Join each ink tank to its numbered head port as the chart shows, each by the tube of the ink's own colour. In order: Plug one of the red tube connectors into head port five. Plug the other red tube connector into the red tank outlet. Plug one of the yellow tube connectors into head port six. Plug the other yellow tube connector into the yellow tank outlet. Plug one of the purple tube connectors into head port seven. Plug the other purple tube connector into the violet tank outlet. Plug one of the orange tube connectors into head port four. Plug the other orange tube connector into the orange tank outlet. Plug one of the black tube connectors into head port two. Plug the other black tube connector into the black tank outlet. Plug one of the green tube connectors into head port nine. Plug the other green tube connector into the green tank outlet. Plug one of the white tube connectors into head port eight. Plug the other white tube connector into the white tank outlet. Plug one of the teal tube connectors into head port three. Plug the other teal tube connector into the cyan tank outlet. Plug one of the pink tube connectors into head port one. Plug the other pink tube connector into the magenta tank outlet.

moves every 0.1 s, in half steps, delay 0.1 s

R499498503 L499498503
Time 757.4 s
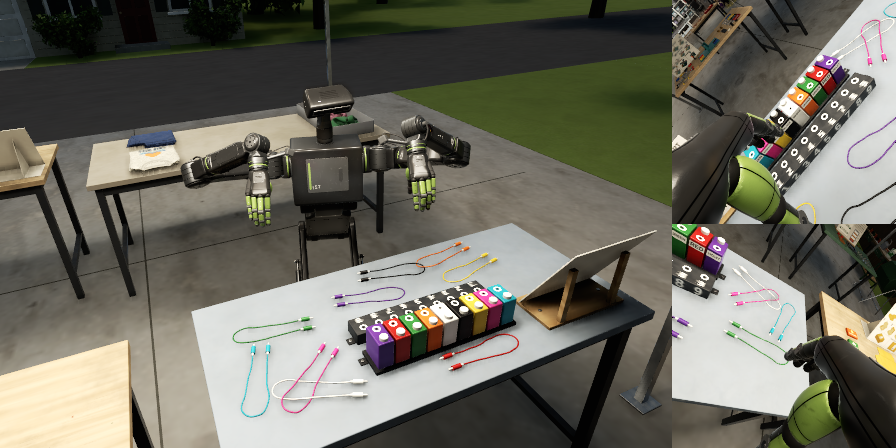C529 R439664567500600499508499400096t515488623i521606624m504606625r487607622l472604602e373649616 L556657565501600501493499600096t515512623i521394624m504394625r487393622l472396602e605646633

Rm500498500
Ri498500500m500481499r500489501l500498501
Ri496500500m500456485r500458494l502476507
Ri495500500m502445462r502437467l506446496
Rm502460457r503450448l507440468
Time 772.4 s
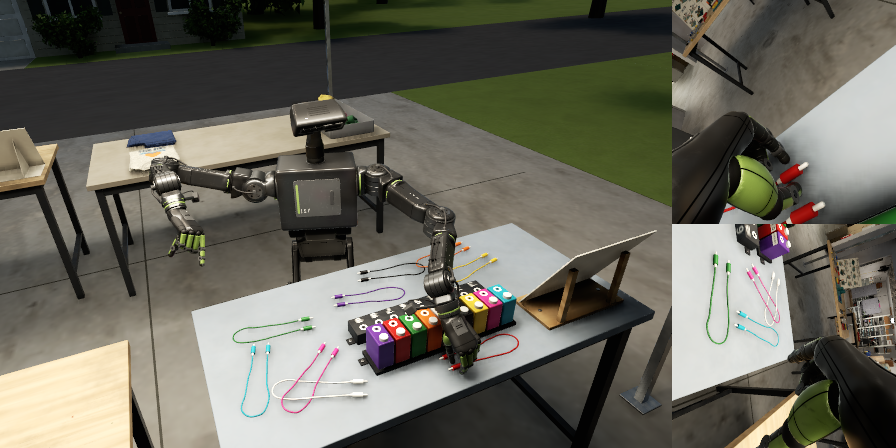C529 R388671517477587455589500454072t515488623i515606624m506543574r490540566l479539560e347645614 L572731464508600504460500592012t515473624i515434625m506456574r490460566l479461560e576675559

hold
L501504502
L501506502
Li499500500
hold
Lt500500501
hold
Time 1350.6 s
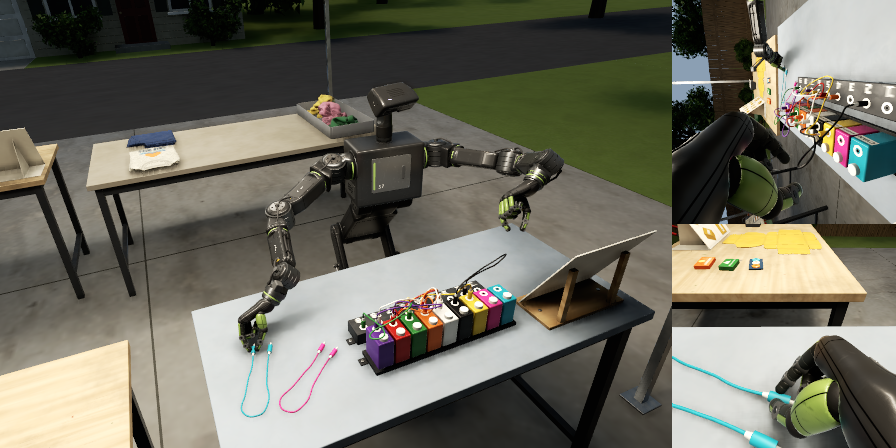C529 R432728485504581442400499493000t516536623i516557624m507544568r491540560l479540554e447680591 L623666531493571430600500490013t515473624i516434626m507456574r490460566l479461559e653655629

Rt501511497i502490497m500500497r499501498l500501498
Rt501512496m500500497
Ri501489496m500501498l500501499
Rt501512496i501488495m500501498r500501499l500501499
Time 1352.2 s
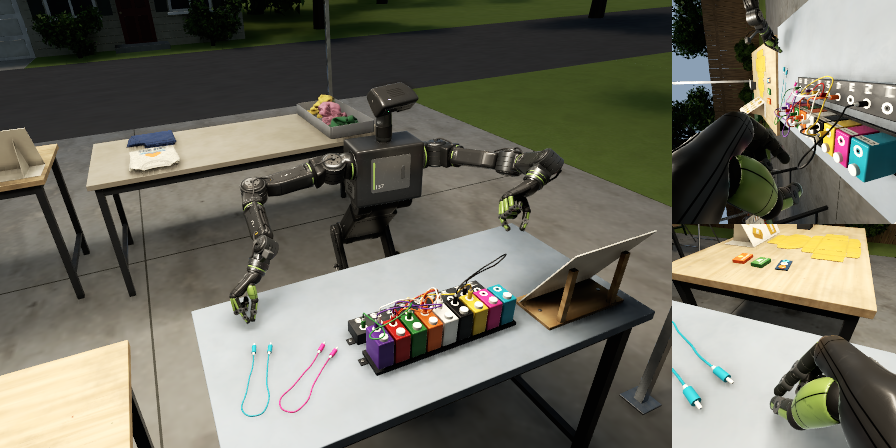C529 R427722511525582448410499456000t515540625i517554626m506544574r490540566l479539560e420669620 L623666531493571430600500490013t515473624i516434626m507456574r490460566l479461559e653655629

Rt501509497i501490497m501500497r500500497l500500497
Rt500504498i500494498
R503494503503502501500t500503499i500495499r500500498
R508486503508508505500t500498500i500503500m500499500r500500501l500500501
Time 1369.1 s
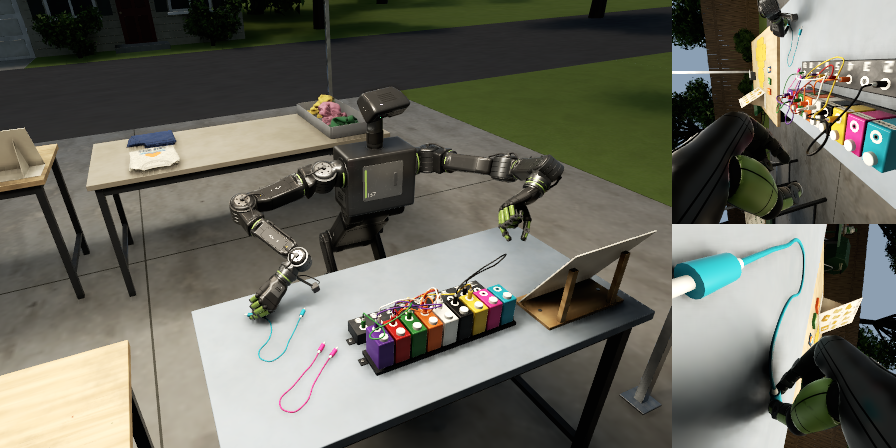C529 R428728522425566510487500401001t516535624i516558626m507545564r489543557l478542551e416673593 L620667518496571430600500494013t515473624i516434626m507456574r490460566l479461559e645656618

R507430502499498492500 L555516556
R514424503498494484500 L563520564498504501500
R519424504496492474500 L561522565
R522424502496490467500 L554520559500502500500e530512551
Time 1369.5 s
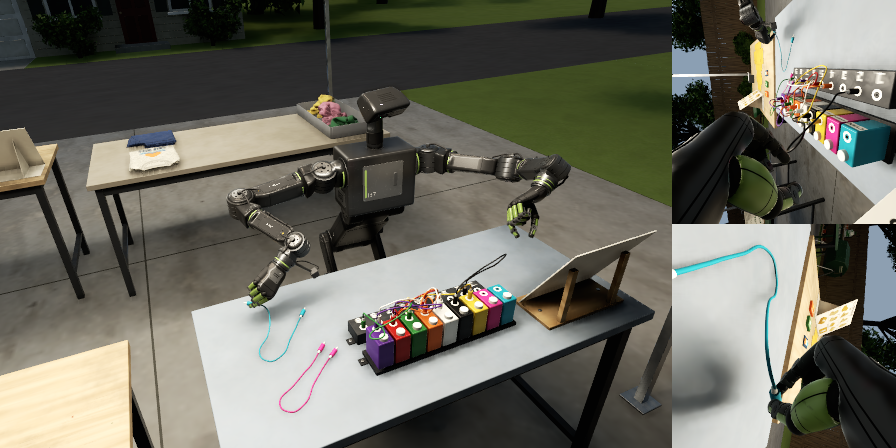C529 R429715522430571508489500401001t516535624i516558626m507545564r489543557l478542552e413669597 L631670529495570429600500493013t515473624i516434626m507456574r490460566l479461559e653660628

R522424502498488467500 L546516549e523506538
R522424502500488466500 L532510533502502499500e512504525
R522426500499490464500t500508498m500500501
R522426500500490466500
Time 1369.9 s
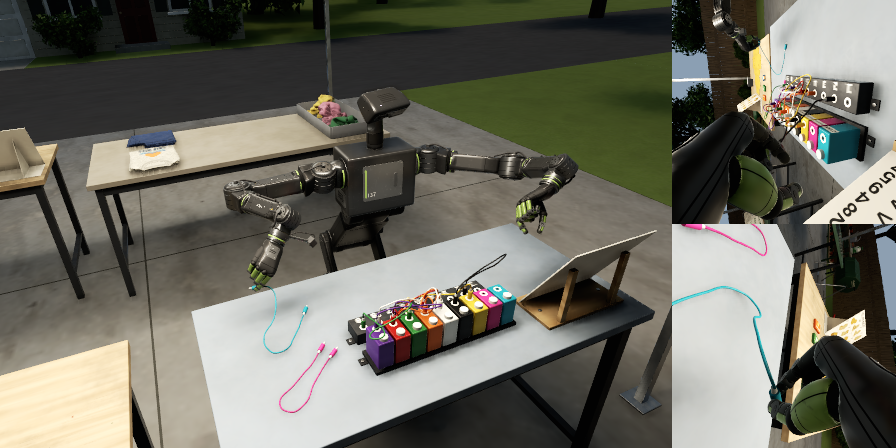C529 R435699522449586501498500400001t516535624i516558626m507545564r489543557l478542552e410664603 L641674539494570429600500491013t515473624i516434626m507456574r490460566l479461559e658663637

R520422503502490465500 L498500501500500500500
R524414506502490465500i502491497
R527408509502490467500
R530402512503490469500
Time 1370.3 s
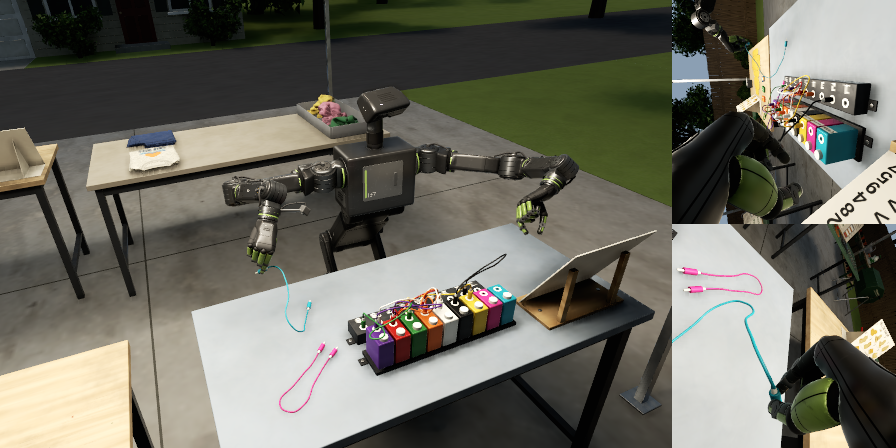C529 R441683522473596498506500400001t516535625i516558626m507545564r489543557l478542552e409663604 L641675539494571430600500491013t515473624i516434626m507456574r490460566l479461559e658663637

R530402512504490471500
R528402513505490473500t500509497i501491497e524486461
R529400515503492473500t500508497i501492497m500500499
R529400515503492475500 L501498504
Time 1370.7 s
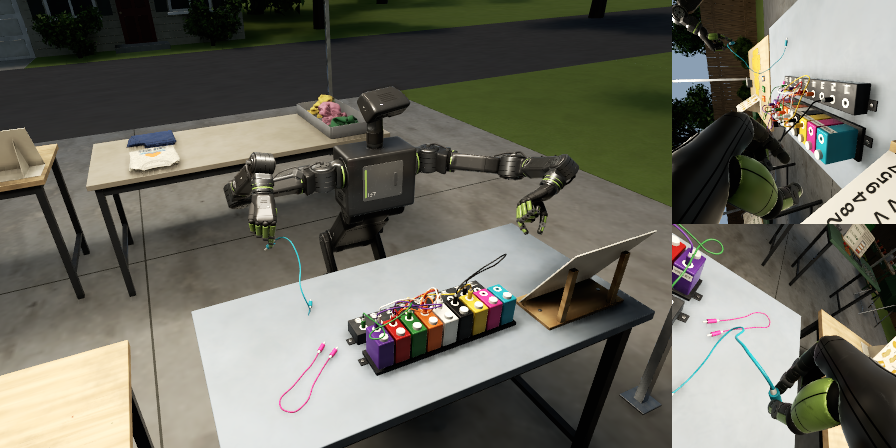C529 R448662524496600500514500401001t516535625i516557626m507545565r489543557l478542552e413661597 L641674539494571430600500491013t515473624i516434625m507456574r490460566l479461559e658663637

R529404515505492474500t500509497i501491497
R530402517505492474500t501508498
R532402516505492474500i501492497m500499500e540454459
R531404514506492476500e535440474
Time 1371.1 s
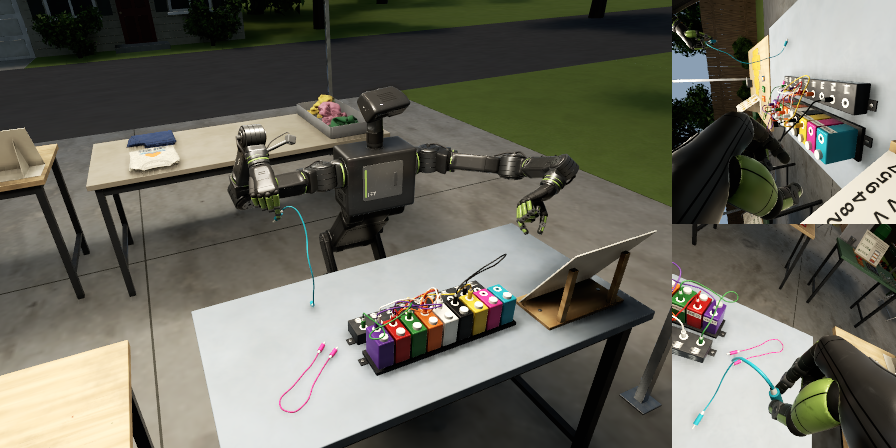C529 R455641528516599503521500402001t515535624i516557626m507545564r489543557l478542552e421655586 L641675540494571430600500491013t515473624i516434626m507456574r490460566l479461559e658663637

R529402515506492476500e533432485
R527410515506494476500i501492498e526434496
R523424515506494481500e524442502
R514448510502496489500e516460503
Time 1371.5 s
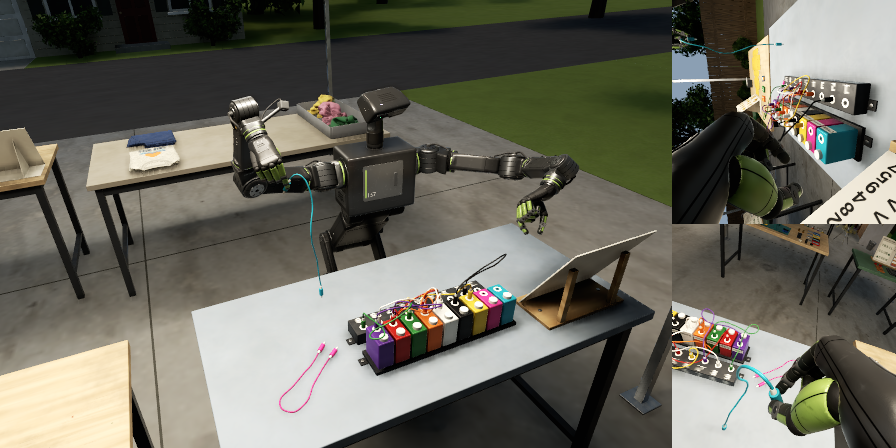C529 R462620531533594510527500404001t515535624i516557626m507544564r489543557l478542552e428641582 L641675540494571430600500491013t515473624i516434626m507456574r490460566l479461559e658663637

R506476504500498494500e507482502
R503494501
hold
hold
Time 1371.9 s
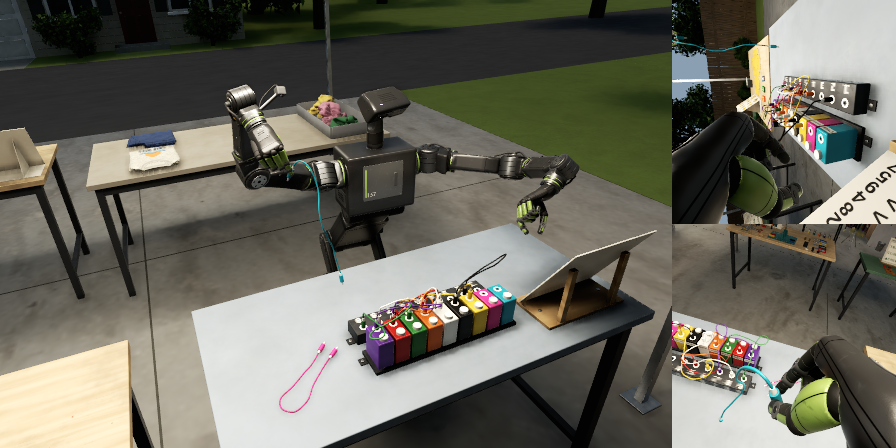C529 R464614532538592511529500404001t515535624i516557626m507544564r489543557l478542552e430636583 L641675540494571430600500491013t515473624i516434625m507456574r490460566l479461559e658663637

hold
hold
R500498504
hold
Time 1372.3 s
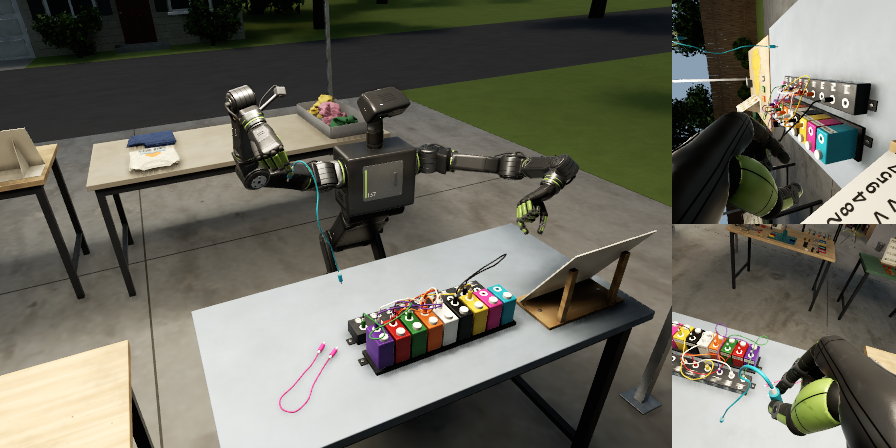C529 R464614532538592511529500404001t515535624i516557626m507544564r489543557l478542552e430636583 L641674540494571430600500491013t515473624i516434626m507456574r490460566l479461559e658663637

L501498502
hold
hold
hold
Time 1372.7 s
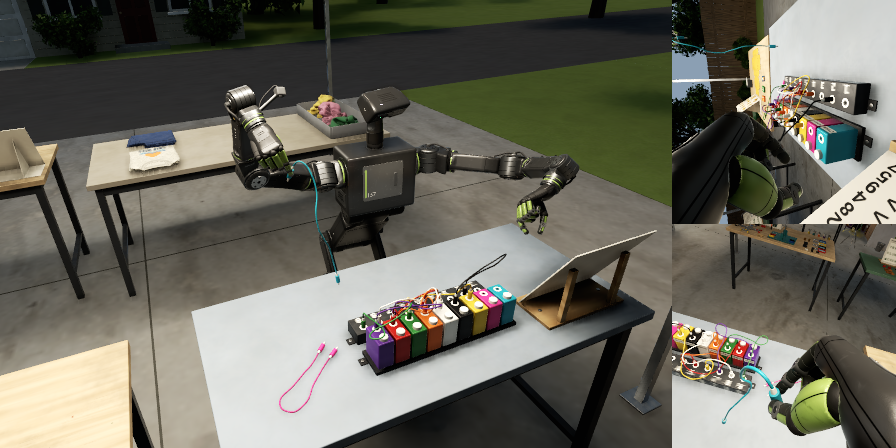C529 R464614532538592511529500404001t515535624i516557626m507544564r489543557l478542552e430636583 L641675539494571430600500491013t515473624i516434626m507456574r490460566l479461559e658663637

hold
hold
hold
L501498504
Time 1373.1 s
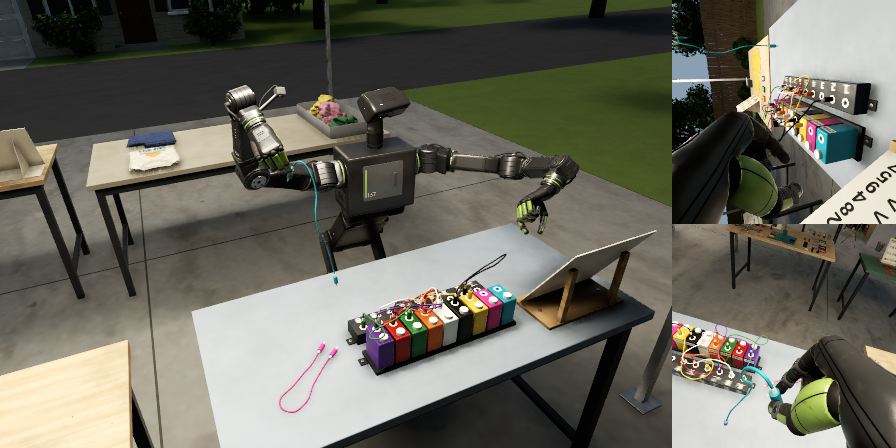C529 R464614532538592511529500404001t515535624i516557626m507544564r489543557l478542552e430636583 L641674539494571430600500491013t515473624i516434626m507456574r490460566l479461559e658663637

hold
hold
hold
hold
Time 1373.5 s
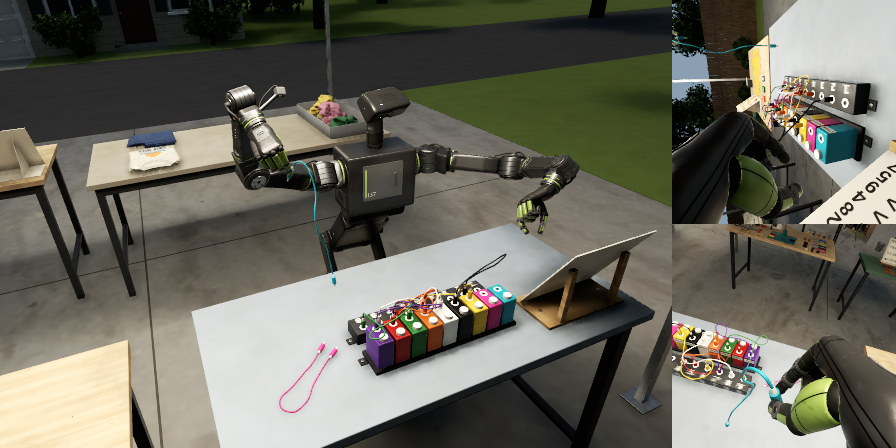C529 R464614532538592511529500404001t515535624i516557626m507544564r489543557l478542552e430636583 L641674540494571430600500491013t515473624i516434626m507456574r490460566l479461559e658663637

hold
hold
hold
hold
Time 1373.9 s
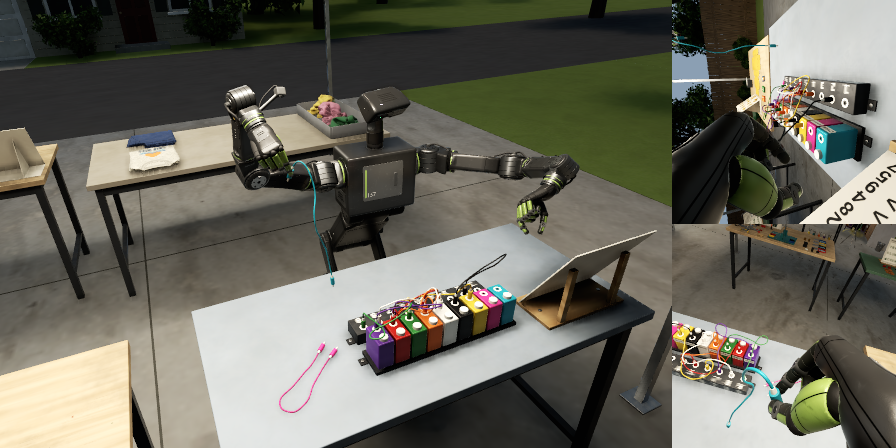C529 R464614532538592511529500404001t515535624i516557626m507544564r489543557l478542552e430636583 L641675540494571430600500491013t515473624i516434626m507456574r490460566l479461559e658663637

hold
hold
hold
hold
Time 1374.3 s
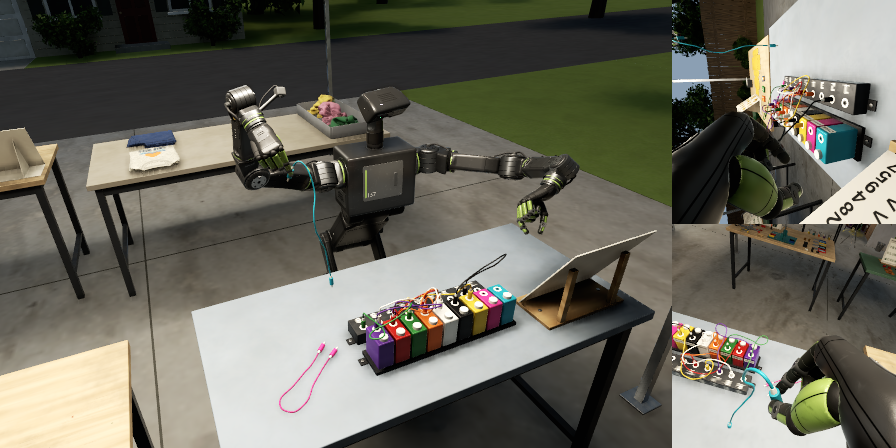C529 R464614532538592511529500404001t515535624i516557626m507544564r489543557l478542552e430636583 L641675540494571430600500491013t515473624i516434626m507456574r490460566l479461559e658663637

hold
hold
hold
hold
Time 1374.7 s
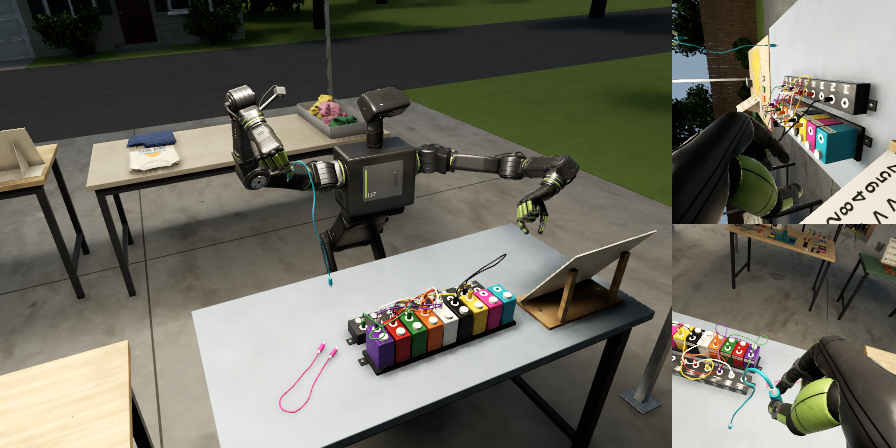C529 R464614532538592511529500404001t515535624i516557626m507544564r489543557l478542552e430636583 L641675540494571430600500491013t515473624i516434626m507456574r490460566l479461559e658663637

Rt500508498i502491497
hold
hold
hold
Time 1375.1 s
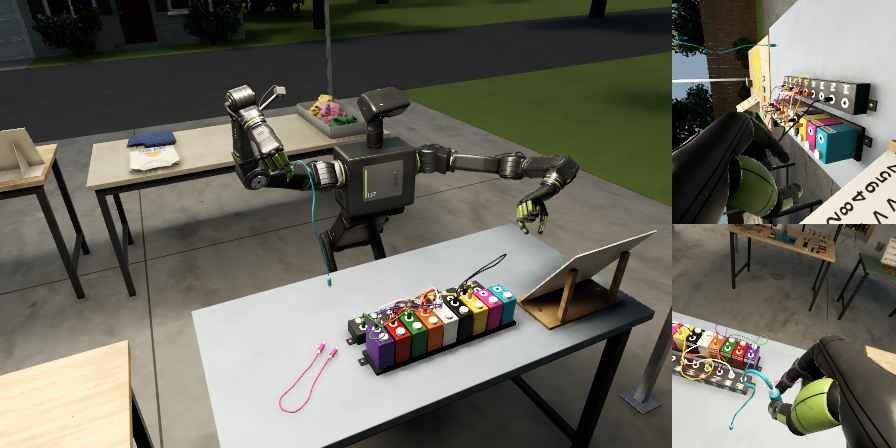C529 R464614532538592511529500404001t515534625i516557626m507544564r489543557l478542552e430636583 L641675540494571430600500491013t515473624i516434626m507456574r490460566l479461559e658663637

hold
hold
hold
hold
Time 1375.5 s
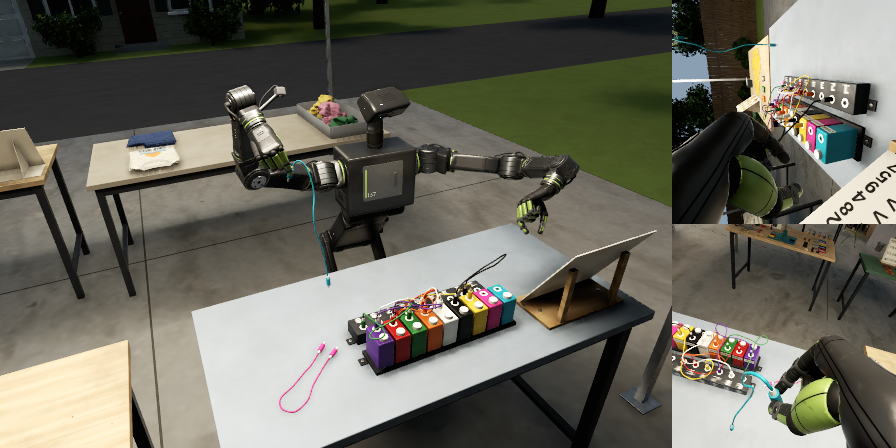C529 R464614532538592511529500404001t515534625i517557626m507544564r489543557l478542552e430636583 L641675540494571430600500491013t515473624i516434626m507456574r490460566l479461559e658663637

hold
hold
hold
hold
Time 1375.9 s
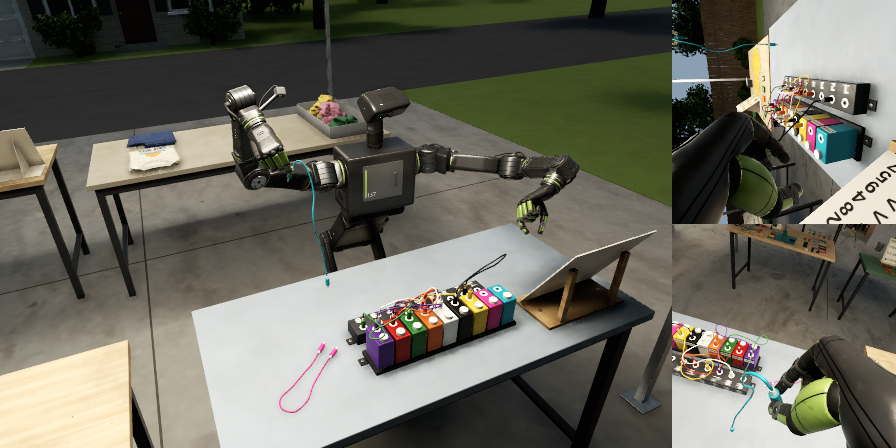C529 R464614532538592511529500404001t515534625i517557626m507544564r489543557l478542552e430636583 L641675540494571430600500491013t515473624i516434626m507456574r490460566l479461559e658663637

hold
hold
hold
hold
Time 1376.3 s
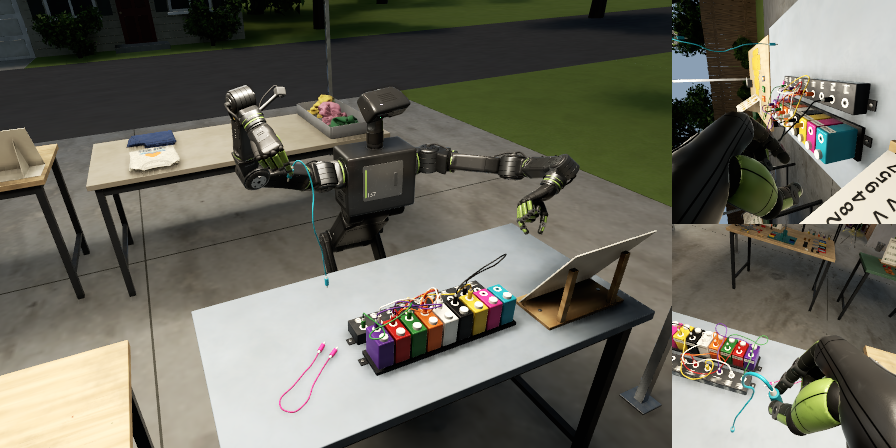C529 R464614532538592511529500404001t515534625i517557626m507544564r489543557l478542552e430636583 L641675540494571430600500491013t515473624i516434626m507456574r490460566l479461559e658663637

hold
Rt502509497i501492497m500500501
hold
hold
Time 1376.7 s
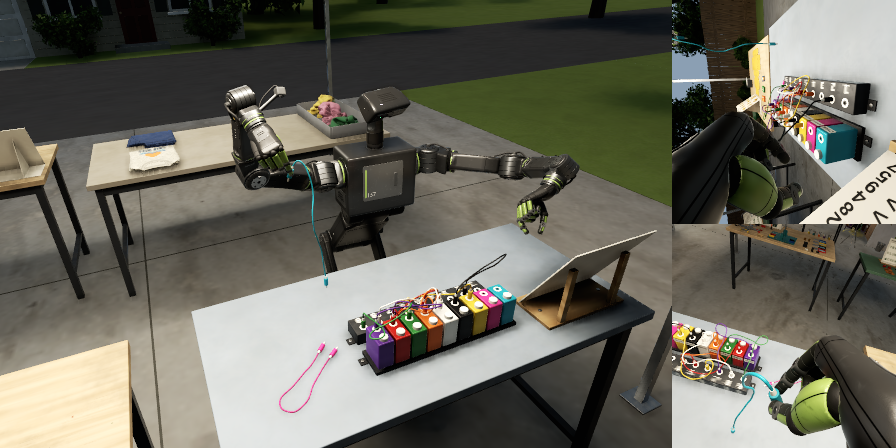C529 R464614532538592511529500404001t515534625i517557626m507544564r489543557l478542552e430636583 L641675540494571430600500491013t515473624i516434626m507456574r490460566l479461559e658663637

hold
hold
hold
hold
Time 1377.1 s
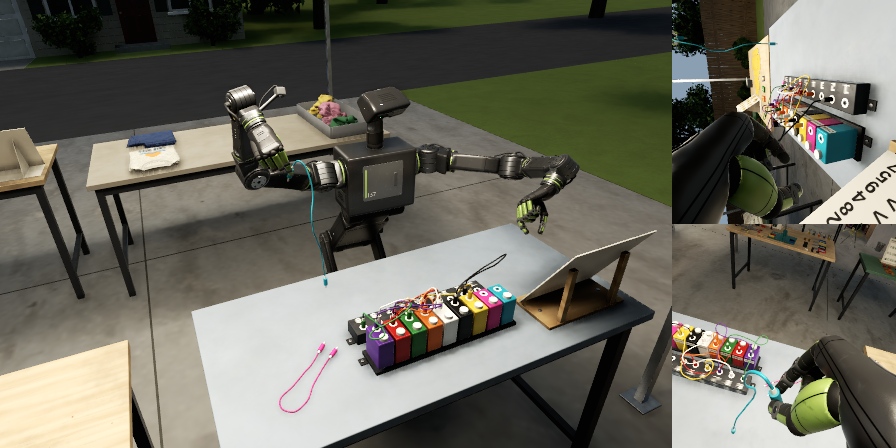C529 R464614532538592511529500404001t515535624i517557626m507544565r489543557l478542552e430636583 L641675540494571430600500491013t515473624i516434626m507456574r490460566l479461559e658663637

hold
R500524506
R500550511
R499574515i501491497
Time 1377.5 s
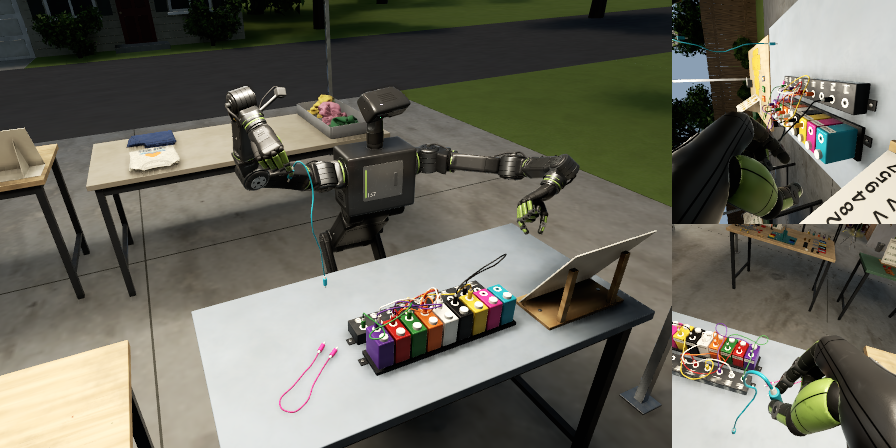C529 R464616532538592511529499404001t515535624i517557626m507544565r489543557l478542552e428638583 L641675540494571430600500491013t515473624i516434625m507456574r490460566l479461559e658663637

R500586517t502510497i501489497m500501499
R503594520t502509497i501491497
R510596522t501510497i501489497
R524592523501502497500t501512497i502488496r500500499 L501498502
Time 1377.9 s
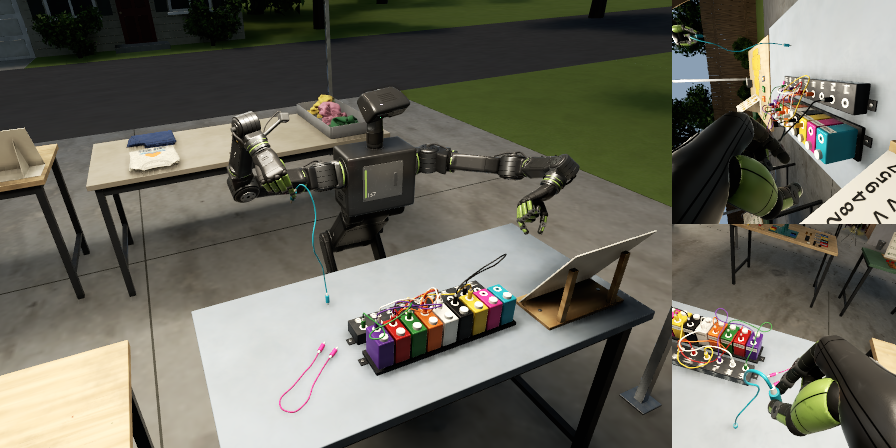C529 R465634535538592511529500404001t516535624i516557626m507545564r489543557l478542552e418652590 L641674540494571430600500491013t515473624i516434626m507456574r490460566l479461559e658663637

R537586524501504497500t501514496i502487495m500500499l500500499
R554578524501506497500t501515495i503485494
R566568527501508497500t501517494i503484494
R576558527501508497500
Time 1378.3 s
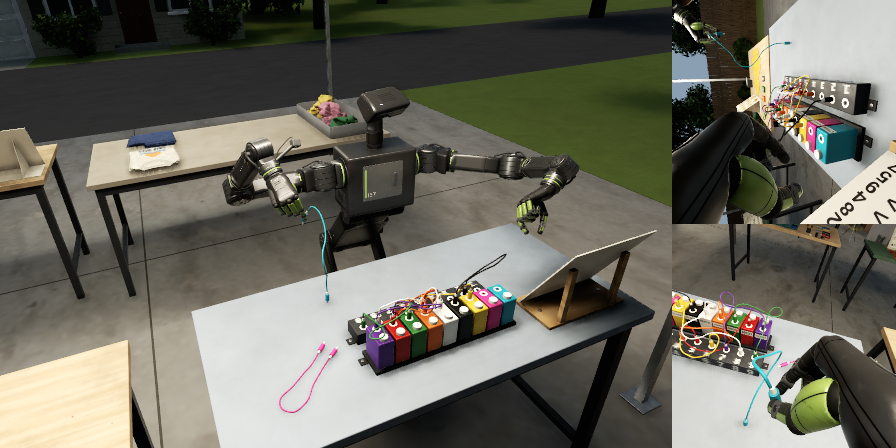C529 R472654539539591510526500403001t516535625i516556626m507545563r490543556l478542551e411660601 L641674540494571430600500491013t515473624i516434626m507456574r490460566l479461559e658663637

R581550527500510496500
R583548526500510496500t501514495i502486494
R581548527499508496500t501515495i502484494
R581548527499508496500t500511496i501489496
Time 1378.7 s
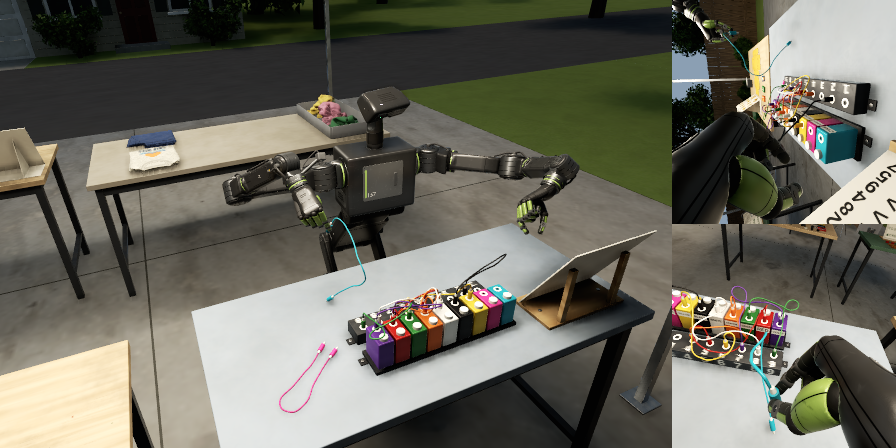C529 R490666545542590508519500402000t516535624i516557626m507545563r490543556l478542551e410661602 L641675540494571430600500491013t515473624i516434626m507456574r490460566l479461559e658663637

R583548526500510496500t500507498i501493498e523492464
R583546526500510496500m500500501l500500501
R584544524500512496500r500500501
R586546519500514496500i501492497
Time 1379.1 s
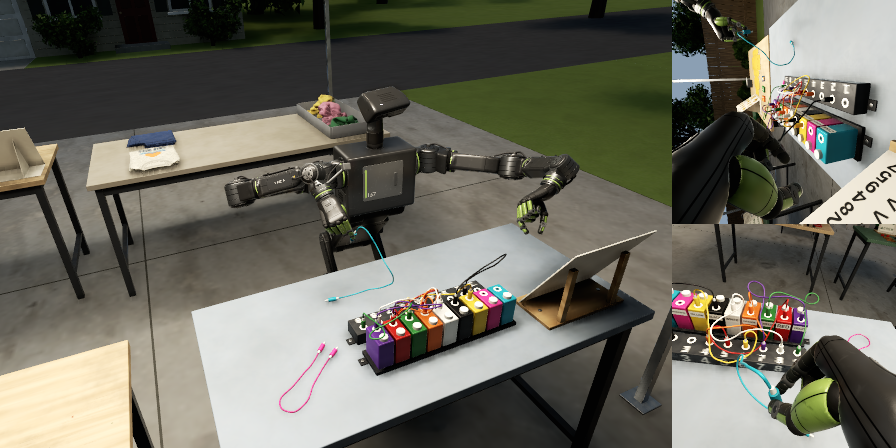C529 R508677550545589505512500401001t516535624i516557626m507545563r490543556l478542551e415660594 L641674540494571430600500491013t515473624i516434626m507456574r490460566l479461559e658663637

R589544514500518494500
R588540507500522494500e582498411
R589536503499524492500e598498414
R590532496498526490500t500509497i501491497l501500500
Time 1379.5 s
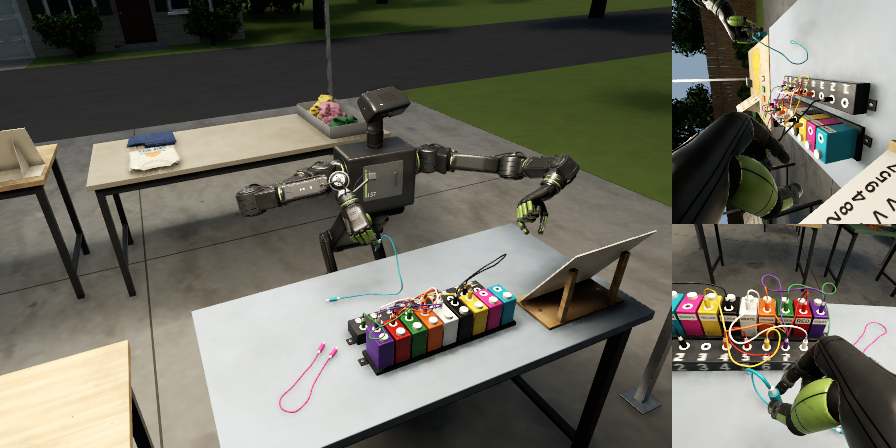C529 R528687552549587500499500400001t516535625i516557626m507545564r490543557l478542552e429659576 L641675539494571430600500491013t515473624i516434626m507456574r490460566l479461559e658663637

R593532491498528490500i501492498
R592530489498530490500t500508498
R592530489498530490500t501509497i502490497e634516454
R592528489496530491500t501511497i502488496r500500499e632518465
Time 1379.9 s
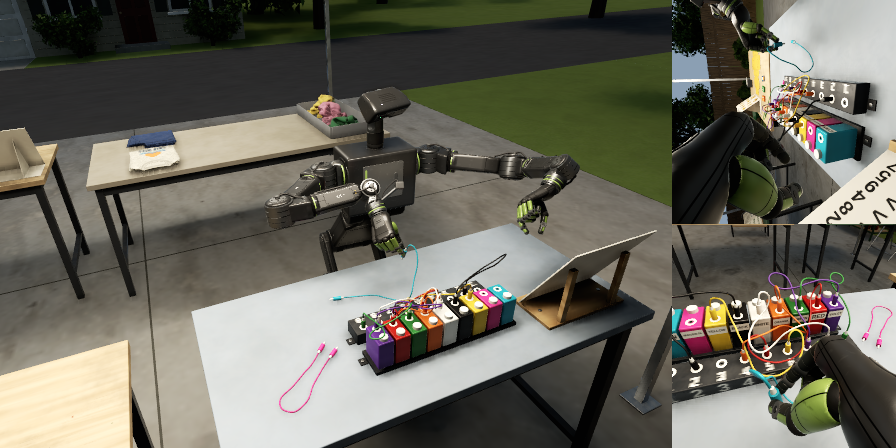C529 R548694549553584488479500402001t515535624i516557626m507545564r490543557l478542552e455662560 L641675540494571430600500491013t515473624i516434626m507456574r490460566l479461559e658663637

R586526489496530491500t501513496i502487495m499500499e623520481
R574524491496526491500t501514495i502486494l500500499e606522492
R557518493495520493500t502516495i503484494m500500499r500501499e578518498
R531510497t501514495i502487495
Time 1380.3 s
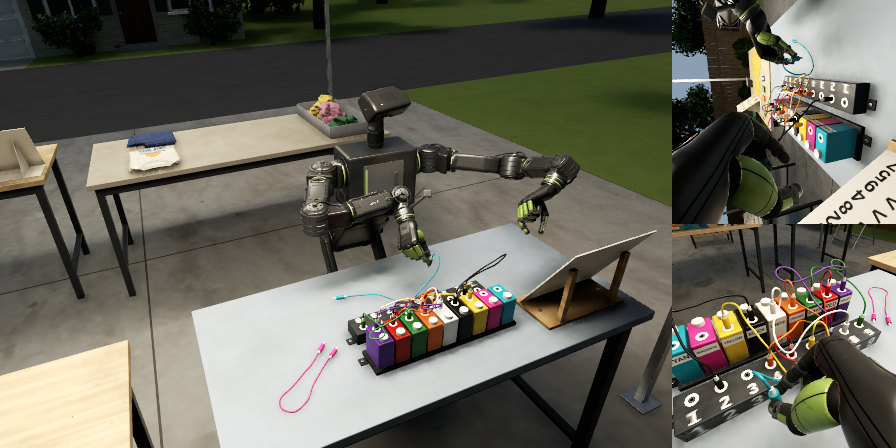C529 R568700546555580475458500409001t515535624i516556626m506545563r490542556l478542551e481666555 L642675540494571430600500491013t515473624i516434626m507456574r490460566l479461559e658663638

Rt501509497i501491497
Rt501507498i501493498
Rr500500501l501500501
Rm500500501
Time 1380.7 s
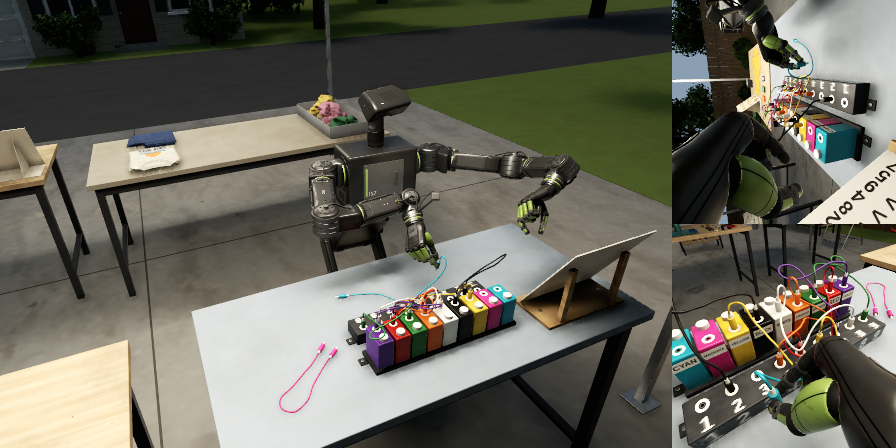C529 R572702545555579472454500411001t515535624i516557626m507545563r490543556l478542551e487667555 L641675540494571430600500491013t515473624i516434626m507456574r490460566l479461559e659662638

Rr500499501
hold
R496496500
hold
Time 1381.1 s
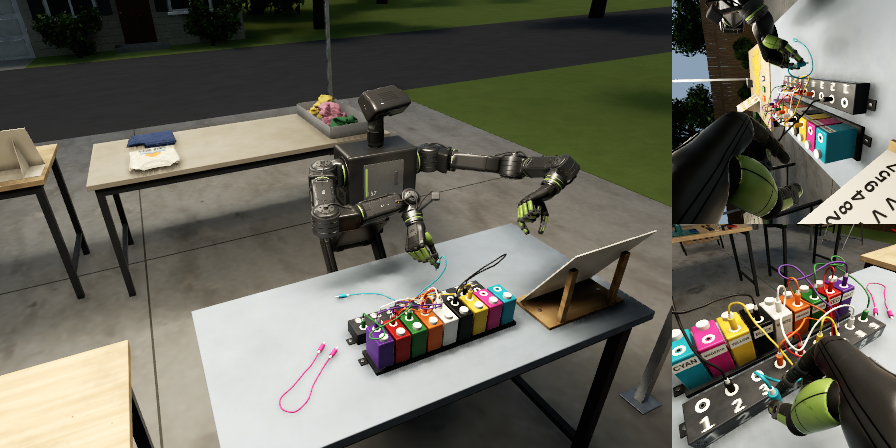C529 R572702545555579472454500411001t515535624i516557626m507545564r490542557l478542552e487667555 L642675540494571429600500491013t515473624i516434626m507456574r490460566l479461559e659662638

hold
hold
hold
hold
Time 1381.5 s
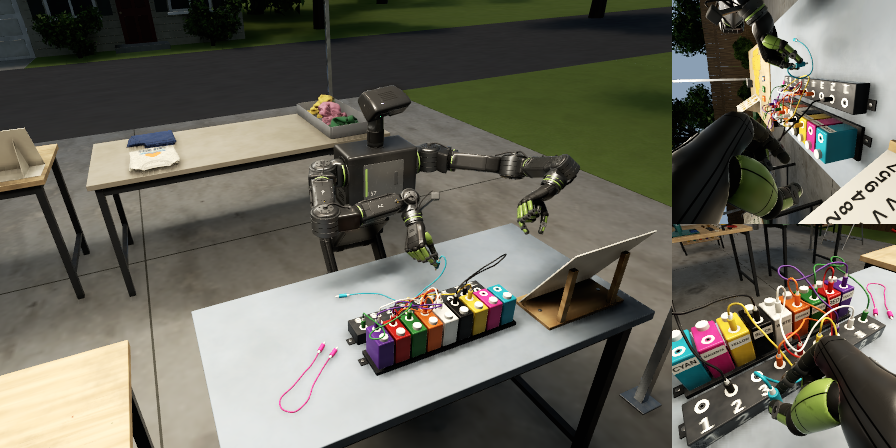C529 R572702545555579472454500411001t515535624i516557626m507545564r490542557l478542552e487667555 L641675540494571429600500491013t515473624i516434626m507456574r490460566l479461559e659662638

hold
hold
hold
hold
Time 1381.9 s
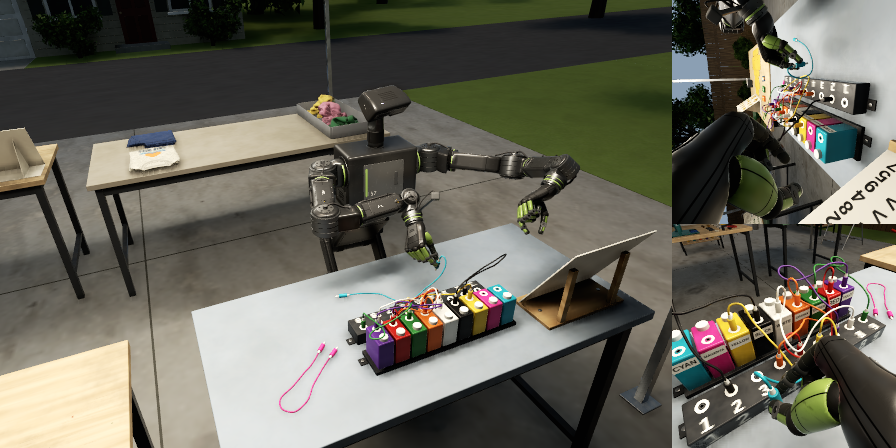C529 R572702545555579472454500411001t515535624i516557626m507545564r490542557l478542552e487667555 L642675540494571430600500491013t515473624i516434626m507456574r490460566l479461559e659662638

hold
R503504490498508494500
R509512478495518491500
R514518469493524488500
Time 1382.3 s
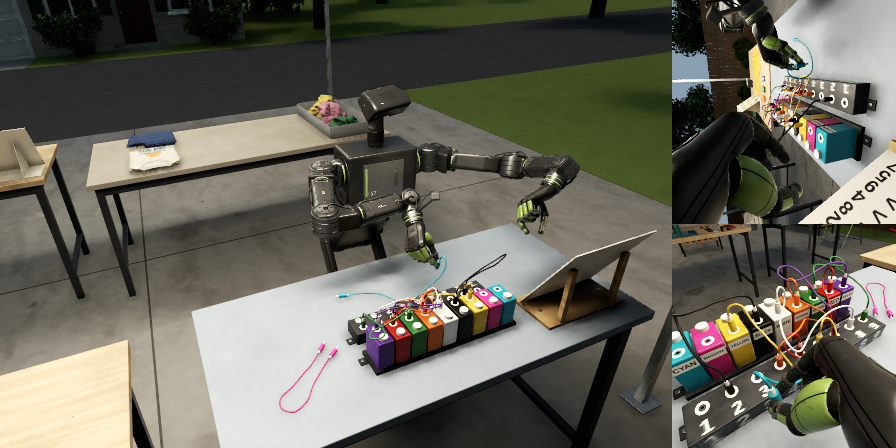C529 R572702544555578470452500412001t515535624i516557626m507545564r490542557l478542552e487668555 L641675540494571429600500491013t515473624i516434626m507456574r490460566l479461559e659662638

R516520464491528486500
R517522461488528485500
R517520461488528485500e540520509
R514520463492522490500
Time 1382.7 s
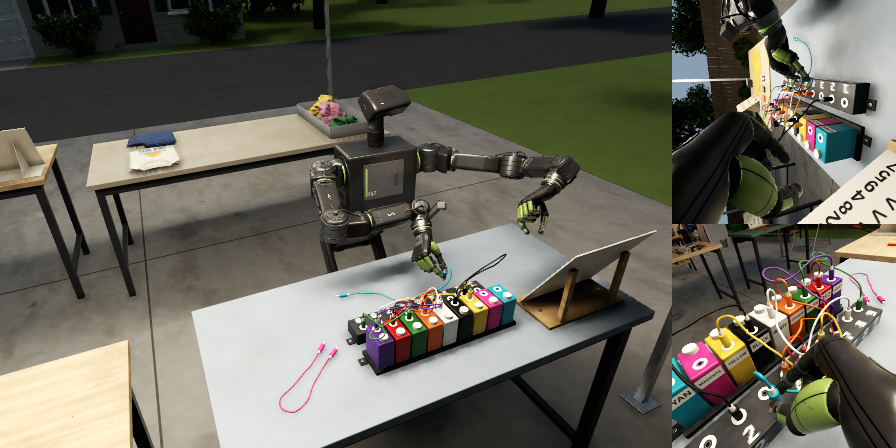C529 R576707535555570454436500423001t515535624i516557626m507545564r490542557l478542552e494674557 L642675540494571430600500491013t515473624i516434626m507456574r490460566l479461559e659662638

R508518465493514494500
R504516471e508520505
R502512476e498528505
R500506487m500499501e500522504
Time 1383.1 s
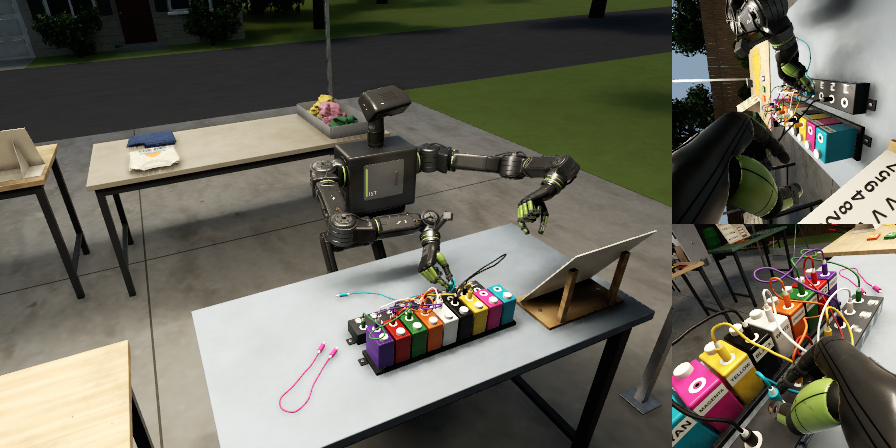C529 R579711527552565445427500431001t515535624i516557626m507545564r490542557l478542552e499677558 L642675540494571429600500491013t515473624i516434626m507456574r490460566l479461559e659662638

hold
hold
hold
hold
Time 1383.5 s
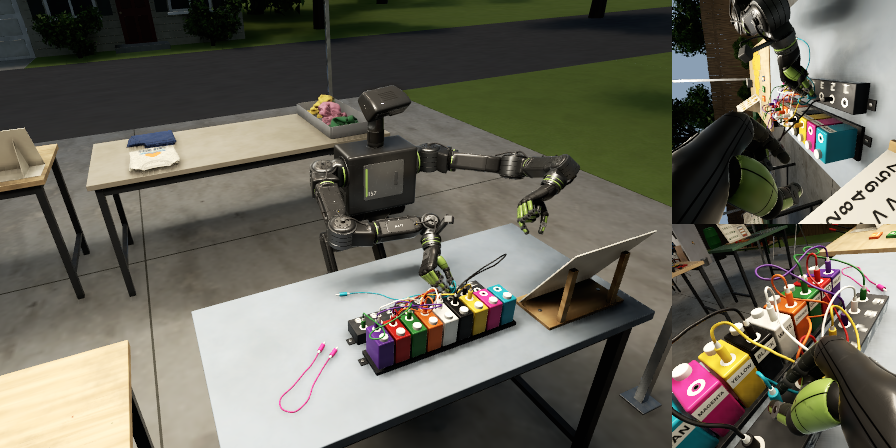C529 R579712525553565445428500431001t515535624i516557626m507544565r490542557l478542552e499680559 L641675540494571429600500491013t515473624i516434626m507456574r490460566l479461559e659662638

hold
hold
hold
hold
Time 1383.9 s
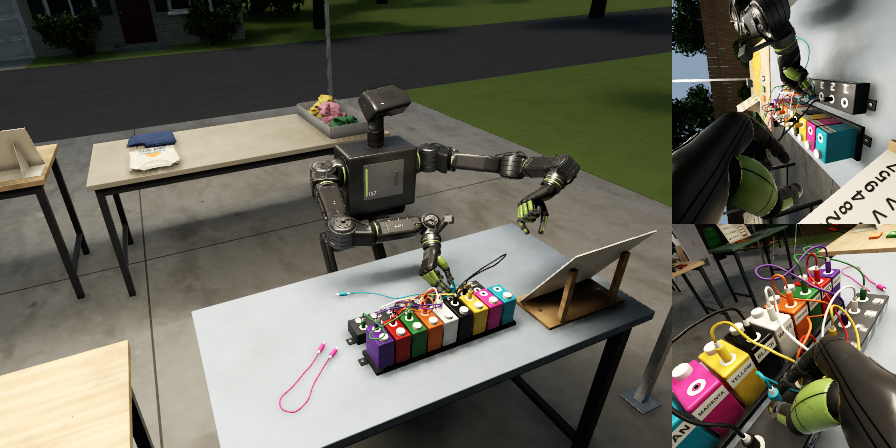C529 R579712525553565445428500431001t515535624i516557626m507544565r490542557l478542552e499680559 L642675540494571430600500491013t515473624i516434626m507456574r490460566l479461559e659662638

hold
hold
hold
hold
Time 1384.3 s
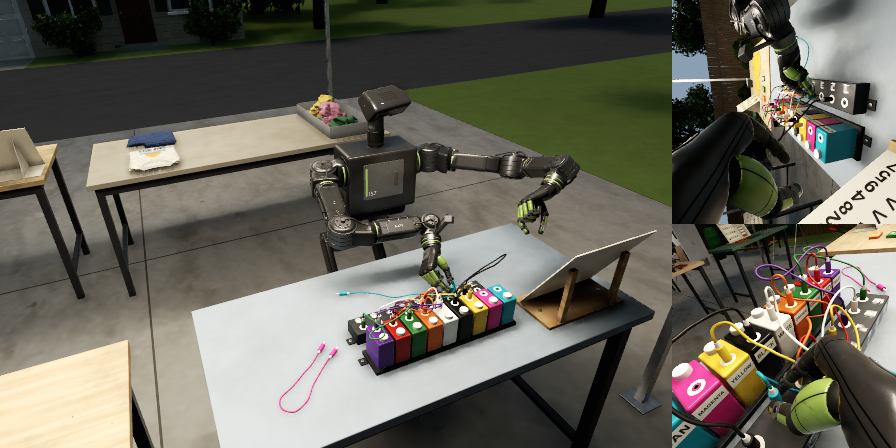C529 R579712525553565445428500431001t515535624i516557626m507544565r490542557l478542552e499680559 L642675540494571429600500491013t515473624i516434626m507456574r490460566l479461559e659662638

hold
hold
hold
hold
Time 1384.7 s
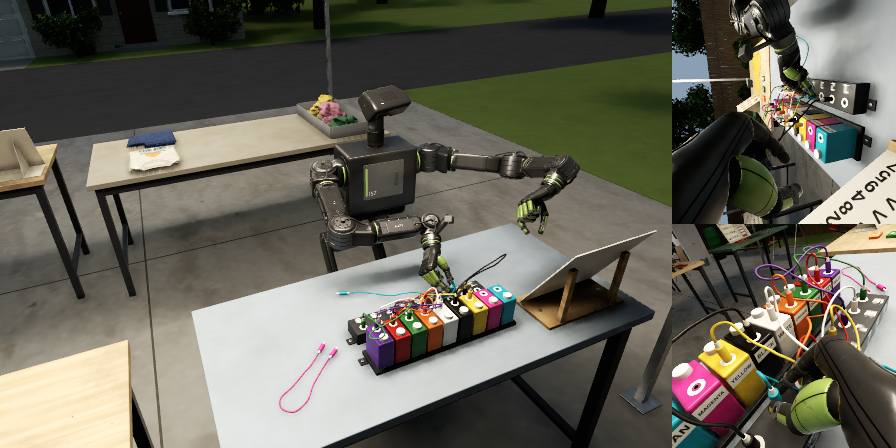C529 R579712525553565445428500431001t515535624i516557626m507544565r490542557l478542552e499680559 L642675540494571429600500491013t515473624i516434626m507456574r490460566l479461559e659662638

hold
hold
hold
hold
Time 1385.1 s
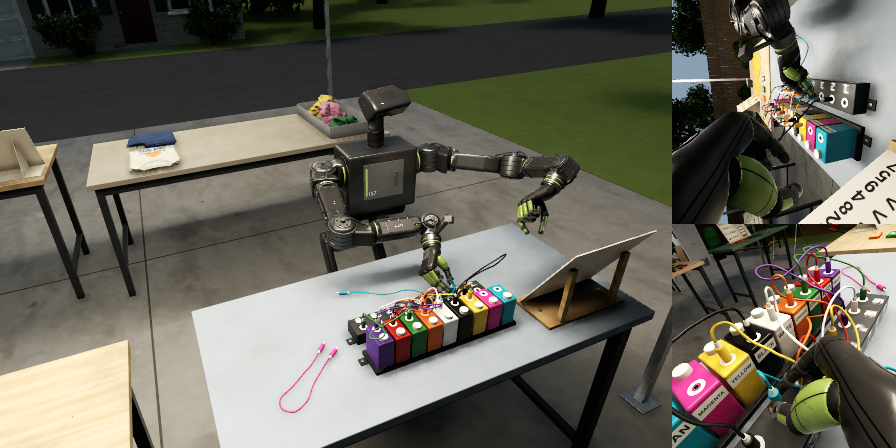C529 R579712525553565445428500431001t515535624i516557626m507544565r490542557l478542552e499680559 L642675540494571429600500491013t515473624i516434626m507456574r490460566l479461559e659662638

hold
hold
hold
hold
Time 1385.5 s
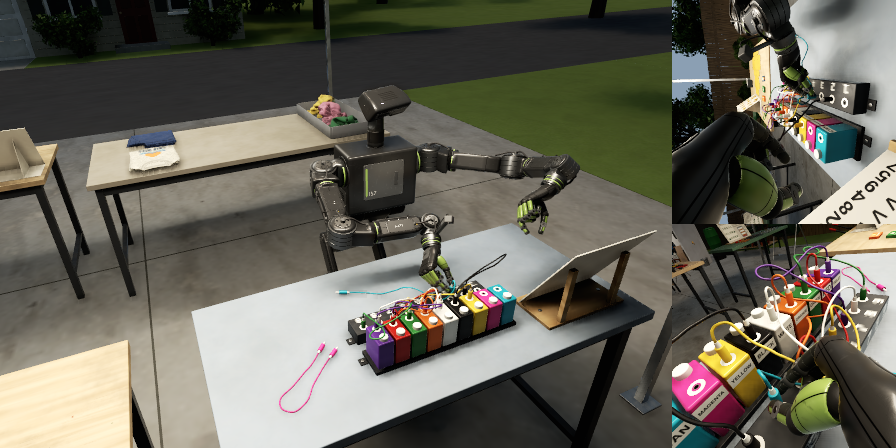C529 R579712525553565445428500431001t515535624i516557626m507544565r490542557l478542552e499680559 L642675540494571429600500491013t515473624i516434626m507456574r490460566l479461559e659662638

hold
hold
hold
hold
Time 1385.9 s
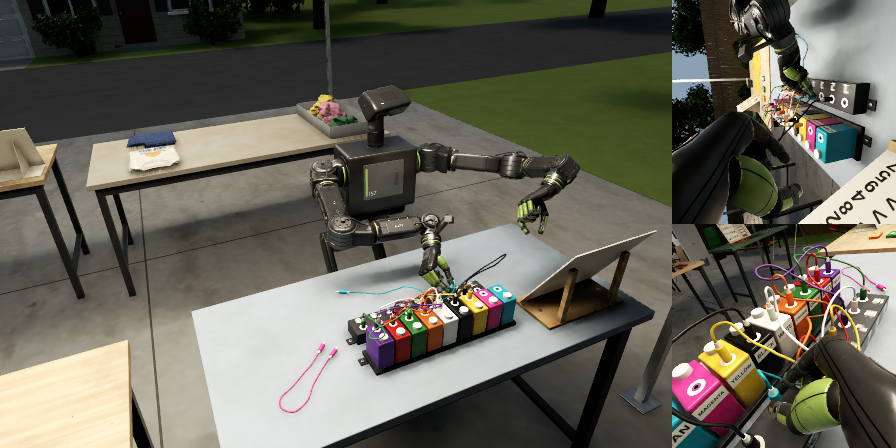C529 R579712525553565445428500431001t515535624i516557626m507544565r490542557l478542552e499680559 L642675540494571429600500491013t515473624i516434625m507456574r490460566l479461559e659662638

hold
hold
hold
hold
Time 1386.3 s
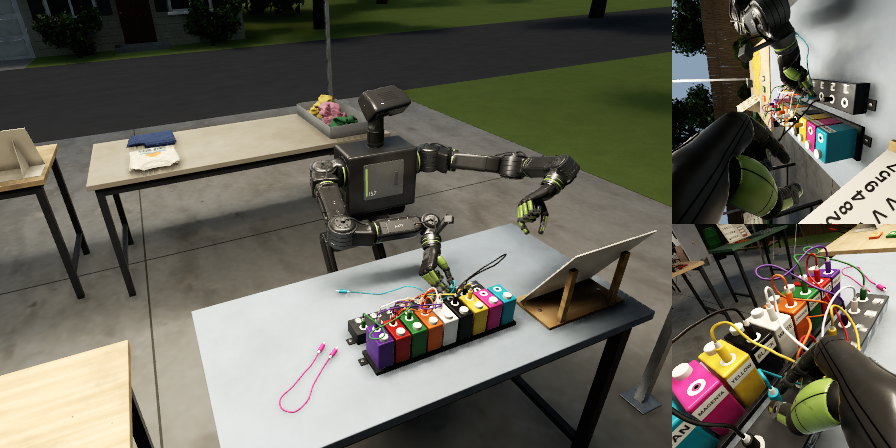C529 R579712525553565445428500431001t515535624i516557626m507544565r490542557l478542552e499680559 L642675540494571430600500491013t515473624i516434626m507456574r490460566l479461559e659662638

hold
hold
hold
hold
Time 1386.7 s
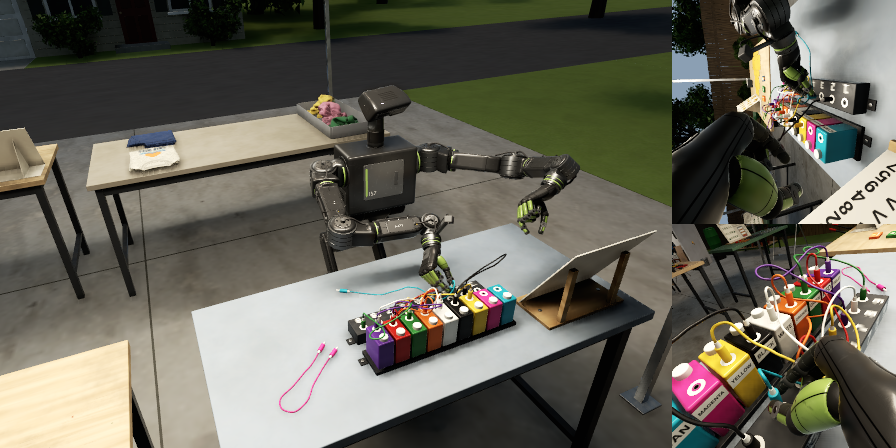C529 R579712525553565445428500431001t515535624i516557626m507544565r490542557l478542552e499680559 L642675540494571429600500491013t515473624i516434626m507456574r490460566l479461559e659662638

hold
hold
hold
hold
